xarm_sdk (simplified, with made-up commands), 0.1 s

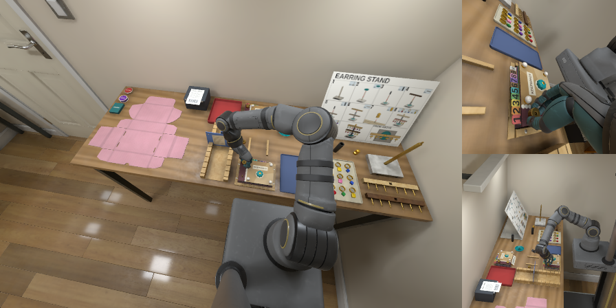R 359 167 41, 1 0 -100, -65 -76 0, 13, tips 13 25 104, 19 51 106, 3 51 105. Base. Head 9 60. Camera 6 170 709, 50 8 -86, 16 -99 0
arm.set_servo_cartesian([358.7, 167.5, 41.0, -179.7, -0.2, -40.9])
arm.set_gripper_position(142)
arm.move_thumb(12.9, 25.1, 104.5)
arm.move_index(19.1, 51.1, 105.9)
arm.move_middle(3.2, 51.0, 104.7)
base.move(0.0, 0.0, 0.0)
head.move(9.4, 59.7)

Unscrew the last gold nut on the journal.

arm.set_servo_cartesian([358.4, 168.2, 41.6, -180.1, 0.1, -26.9])
arm.set_gripper_position(0)
arm.move_thumb(13.9, 40.6, 99.5)
arm.move_index(17.6, 39.7, 101.8)
arm.move_middle(3.3, 47.1, 103.7)
base.move(0.0, 0.1, 0.0)
